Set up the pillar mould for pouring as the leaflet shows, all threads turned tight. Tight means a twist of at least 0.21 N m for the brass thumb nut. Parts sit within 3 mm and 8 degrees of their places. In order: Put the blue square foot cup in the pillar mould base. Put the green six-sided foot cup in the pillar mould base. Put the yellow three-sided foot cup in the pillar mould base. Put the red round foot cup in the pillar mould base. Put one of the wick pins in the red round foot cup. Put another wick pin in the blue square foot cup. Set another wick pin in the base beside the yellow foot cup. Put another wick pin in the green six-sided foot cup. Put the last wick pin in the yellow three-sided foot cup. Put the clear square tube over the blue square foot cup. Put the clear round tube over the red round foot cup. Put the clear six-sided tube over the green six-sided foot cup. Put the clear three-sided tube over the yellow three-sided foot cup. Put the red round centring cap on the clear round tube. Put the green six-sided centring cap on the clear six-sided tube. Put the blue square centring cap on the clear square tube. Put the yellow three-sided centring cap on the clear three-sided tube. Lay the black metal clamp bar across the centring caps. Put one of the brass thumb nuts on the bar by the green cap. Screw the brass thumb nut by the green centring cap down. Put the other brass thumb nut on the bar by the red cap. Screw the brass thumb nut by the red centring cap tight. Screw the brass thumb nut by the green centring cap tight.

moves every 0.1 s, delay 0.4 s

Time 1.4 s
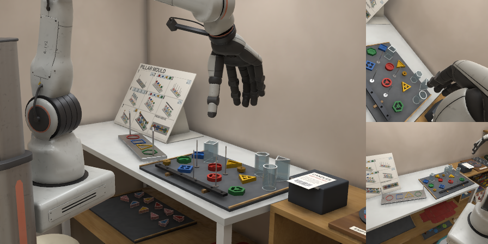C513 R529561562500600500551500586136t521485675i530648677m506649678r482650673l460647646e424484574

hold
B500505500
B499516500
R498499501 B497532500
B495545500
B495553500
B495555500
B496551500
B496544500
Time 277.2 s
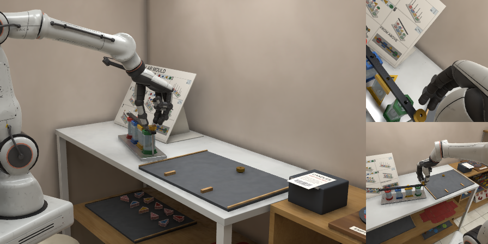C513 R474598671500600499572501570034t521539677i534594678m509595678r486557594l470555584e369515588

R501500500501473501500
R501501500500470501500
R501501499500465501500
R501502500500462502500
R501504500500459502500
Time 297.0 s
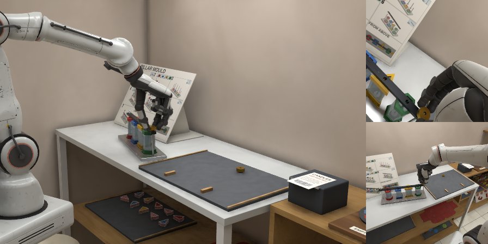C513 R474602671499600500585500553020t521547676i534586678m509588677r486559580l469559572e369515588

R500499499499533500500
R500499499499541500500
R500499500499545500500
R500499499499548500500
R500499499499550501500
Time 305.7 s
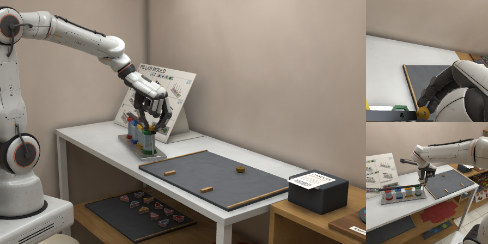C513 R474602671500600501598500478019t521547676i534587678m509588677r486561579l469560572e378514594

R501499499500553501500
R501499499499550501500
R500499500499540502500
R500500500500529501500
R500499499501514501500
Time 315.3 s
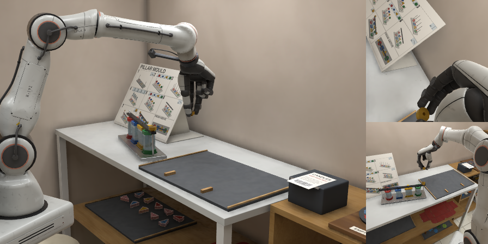C513 R506589677501600499531500595020t521545676i533586678m508585678r486560580l469559573e405519605

R473500528501482501500
R473500528501482501500
R472500528500481501500
R473500528500482501500
R474500527500482501500
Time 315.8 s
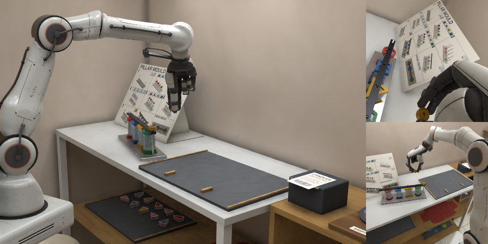C513 R493589691501600499500501600020t521545676i533586678m508585678r486560580l469559573e407520610

R473500528501482501500
R474499527501482501500
R474499527500482501500
R474499527500482501500
R473500528500482501500
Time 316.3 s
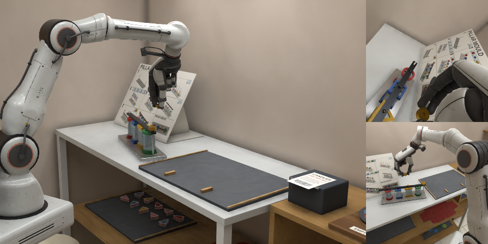C513 R478589708501600499462501592020t521545676i533586678m508585678r486560580l469559573e411524618

R473500527500482501500
R473500528500482501500t499508498m500496498r499501499
R475501526501483501500
R476503524501484501500
R477507524500484500500
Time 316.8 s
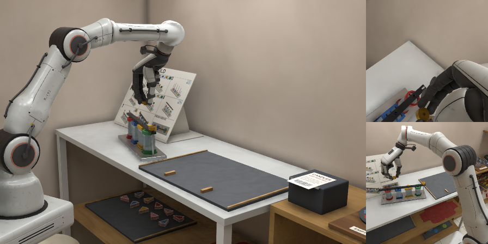C513 R463589724501600500432501574020t521545676i533586678m508585678r486560580l469559573e415530630

R480510521500486500500
R486514514500491501500
R493515506500496501500
R498510501
hold
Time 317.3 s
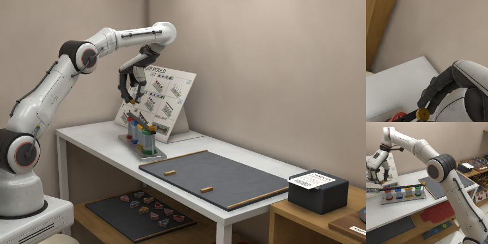C513 R450592738501600500413501549019t520545676i533586678m508585677r485561579l469559572e418541645

hold
Rt500505499i500497499m500497499
Rr500501500
hold
R500499498
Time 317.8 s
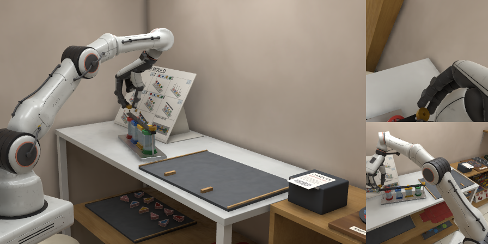C513 R447597741500600500410500543019t520545676i533586678m508585677r485561579l469559572e419546650

hold
hold
hold
R500500499
R500501499
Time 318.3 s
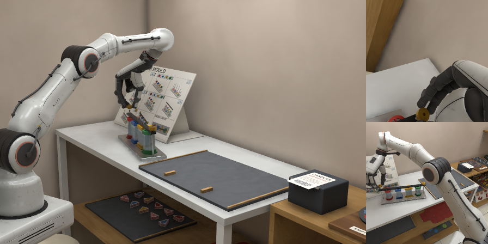C513 R447597741500600500410500543020t520544676i534585678m509585678r486561580l469559573e419545649

R500502499501500501500
R499502499
R500502499
R500502499
R500503499t501506499
R499504499
R499504499
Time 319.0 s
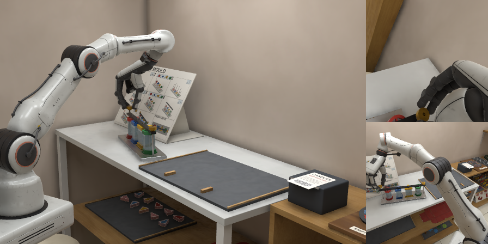C513 R447598741499600501410499543020t520544676i534585678m509585678r486561580l469559573e419545649

R500503499
hold
R500501499
hold
hold
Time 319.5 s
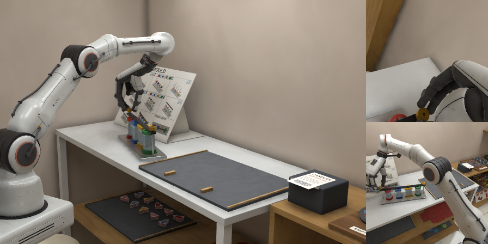C513 R447601741499600501410499543020t521544676i534585678m509585678r486561580l469559573e419545649

R500499499500512499500t501508498i499496499
R500499498499525499500t501509498m500496498
R500498498500533499500
R500498498501539499500t502508498
R500498498501540499500
R500499498501537499500
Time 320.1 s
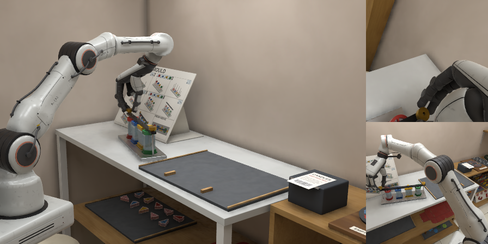C513 R447601741500600500416500554020t520544676i534585678m509585678r486561580l469559573e417542647

R499499498502537499500
R499498498502534499500
R499498498501530499500
R499499498500528498500
R499499498500527498500
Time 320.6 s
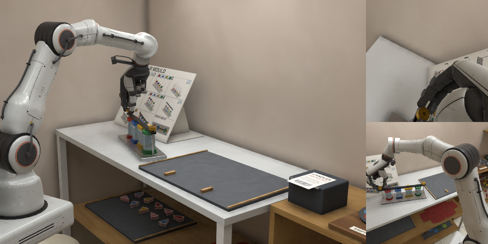C513 R448601741499600498469501595019t520545676i534586678m509585677r486561580l469559573e405526631

R499499499501526499500t503507498i498494498
R499499499500525499500
R499498499500525499500
R498499499500524499500
R498499499500525499500
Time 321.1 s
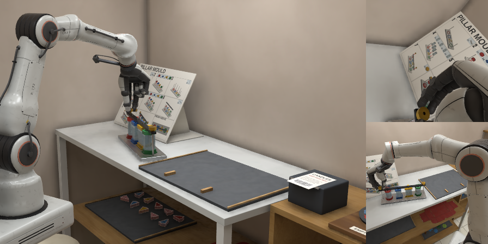C513 R448601741499600499524501597019t520545676i534586678m509586677r486561580l469559573e394520621

R498499499499527499500
R498499499499528499500
R499499500499530499500
R499499500499535499500
R499499500499541499500
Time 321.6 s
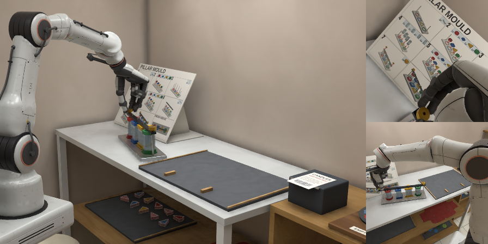C513 R448601741499600500566501575019t521545676i533586678m509585677r486561580l469559573e390518619

R499499500499544499500
R499499500499543499500t501508498
R499499500499542500500
R499499500499536500500
R499499501499529500500
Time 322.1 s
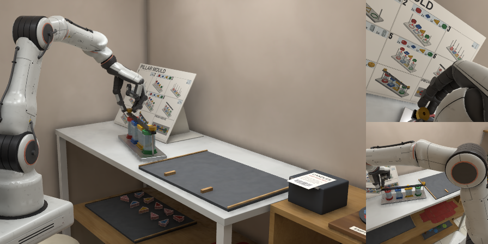C513 R448601741500600501598500518019t522545676i533586678m509585677r486561580l469559573e388522629

R499499500499516500500
R500499500499505501500
hold
hold
R499499499500501500500t501506499i499496499m500497499
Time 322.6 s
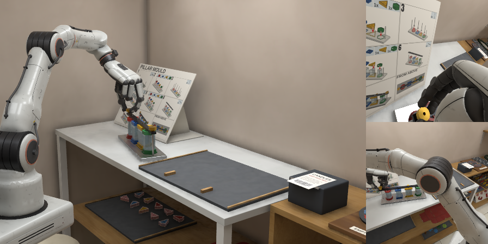C513 R447601741501600501589500454019t520545676i533586678m509586677r486561580l469559573e391534650

R500498499t500502500i500499500m500499500
R500496499500499500500t500499500i500501500m500501500
R500494499500495500500t500499500i500501500m500501500
R500492499500485500500t500498500i500502500m500502500
R500492499500475500500t500498500i500502500m500502500
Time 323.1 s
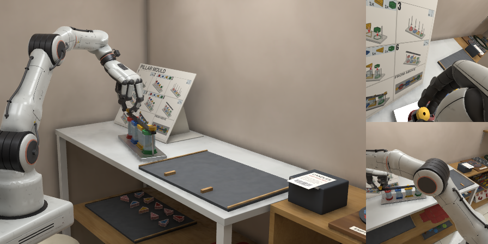C513 R447601741500600500588500452020t521545676i533586678m509586677r486561580l469559573e392536652

R500493498500467500500t500496500i500505500m500505500r500500501l500500501
R500495498501462500500t501497500i500505500m500505500r500500504l501498505
R500496497501458501500r500496508l500498504
R500497497501456501500t501499500m500502500r500498505l501497508
R500498498502456500500i500501500r500496506l500500505
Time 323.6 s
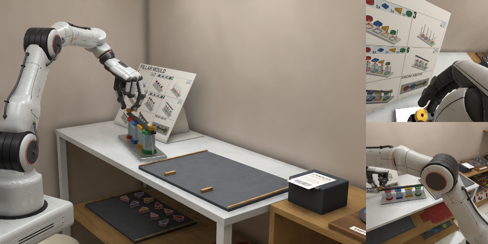C513 R447599741500600499597500478025t520542676i533589678m509589678r486561580l469559573e390531646

R500498498503463500500r500498505l500500504
R501498497502468500500l501500502
R501498498502470501500r500500503l501500502
R501498498502472501500r500501502l501500502
R502499498501475500500r500501502l500499502
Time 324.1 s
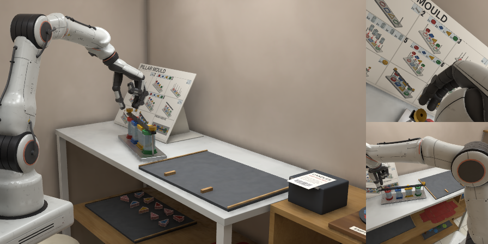C513 R447598741500600498584501554033t521540676i533594678m509594678r486557589l469556581e388520625

R502499498501475500500
R501499499501475501500
R501498499501475501500l501500500
R501499499501474501500
R501499499501473501500
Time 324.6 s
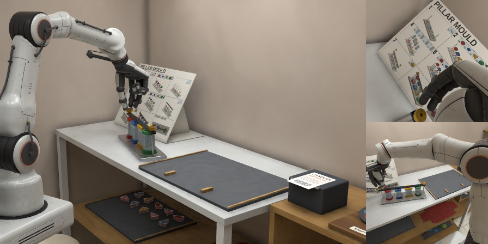C513 R447598741501600498549501587033t521540676i533594678m509594678r486557593l470556584e390518619

R501499499501472502500
R501500499500469502500
R501501499500465501500
R501502499500463501500
R501503499500462502500
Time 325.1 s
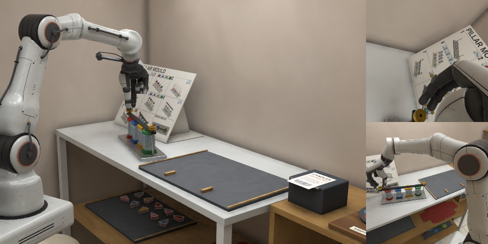C513 R447598741501600499502501600033t521540676i533594678m509594678r486557593l470556585e396520622

R501505499499459502500
R501506499499462501500
R500506499499468501500
R499505499499478502500
hold
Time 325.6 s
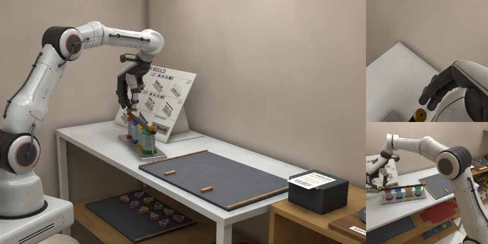C513 R448599741501600501434500575033t521540676i533594678m509594678r486557593l470556585e409530635

hold
R500499498499500500500
hold
hold
Rt500505500i500495500m500495500
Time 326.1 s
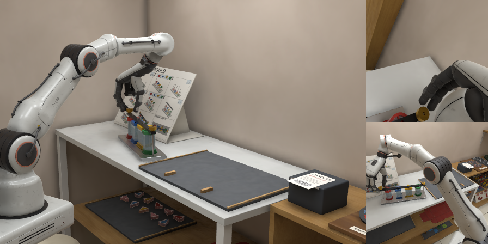C513 R448601741500600501410499543033t521540676i533594678m509594678r486557593l470556585e418544648

R500499499500501500500t500509500
Rt500504500i500495500m500495500
R499499499500501500500t500503500i500495500m500495500
R499499499500508500500t500499500i500499500m500499500
R500499499500518500500t501504499i500499499m500499499r500500499l500500499
R500499498500528500500t501509498i500498499m500498499r500500496l500500496
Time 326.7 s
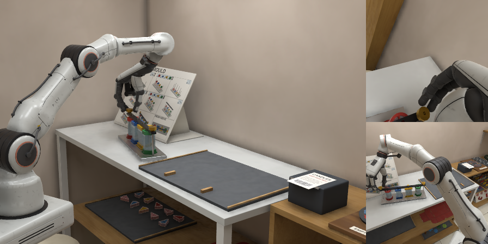C513 R448601741500600500410500543025t521544676i533590678m509590678r486557593l470556585e418545649

R500499498501535499500t501510498m500497499l501501496
R499498498502539499500i499496499m500497499r500500496l501501496
R499498499502538499500t502509498i499495499m500496499r500500496l501501496
R499498499501538499500m500495498r500500496
R499498499501536499500r500501496l500501497
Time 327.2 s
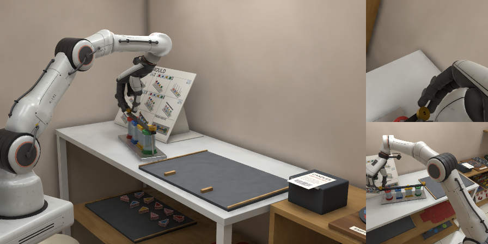C513 R448601741499600499423501564021t521546676i534588678m509588678r486557592l470556583e414537642

R499498499502531498500t503509498r500501496l500501497
R499498499502528498500
R499498499501527499500r499501496l500501497
R499498499500527499500
R499498500500525498500
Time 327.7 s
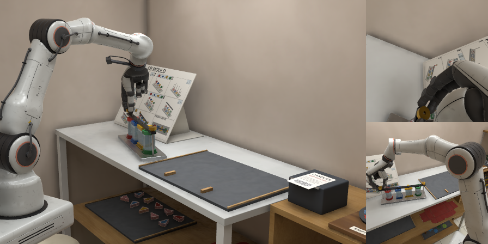C513 R448602741499600498483501599019t520547676i534587678m509587678r486557586l470557577e400523626

R499498500500525498500m500496499r500502499l500501499
R499498500500524499500
R499498500500524499500
R499498500500526499500r499502499
R499499500500528499500
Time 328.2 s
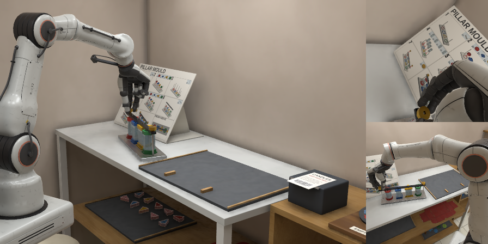C513 R447602741499600499529501596019t521547676i534588678m509587677r486558581l469559573e392519620

R500498500500529499500
R500498500499533499500
R500499500499540499500
R500499500499544499500
R500498501499545499500
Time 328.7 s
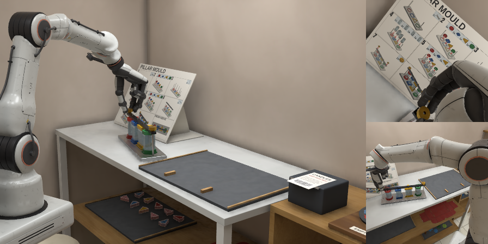C513 R447602741499600500574501567019t521547676i534587678m509587678r485561580l469560573e389519620

R501498501498543499500
R501499500498538499500
R501499500499530500500
R501499499499518500500
R501499499499506500500
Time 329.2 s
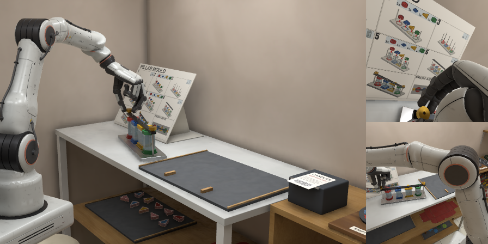C513 R447601741499600501600501500019t521547677i534587678m509587678r485561580l469560573e389525636

Rt504510497
Rt504508498m500497499
Rt503505498i499498499m500498499
R501498499500501500500t501502500i500499500m500499500
Rt499500500i500501500m500501500
